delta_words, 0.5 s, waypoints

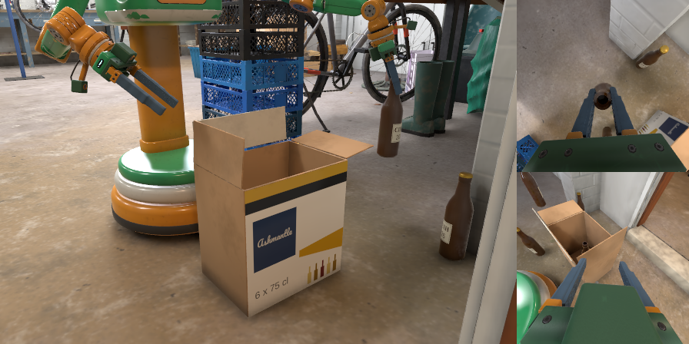R -184 142 753, 76 64 -10, -13 0 -99, 63. L 392 177 1118, 36 93 -4, -11 0 -99, 26. Camera 573, -1 35 94, 100 2 0

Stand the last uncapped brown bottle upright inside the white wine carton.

R right 0 tipaway 0 L left 54 up 94 near 149 tipnear 1 cw 5 close 26
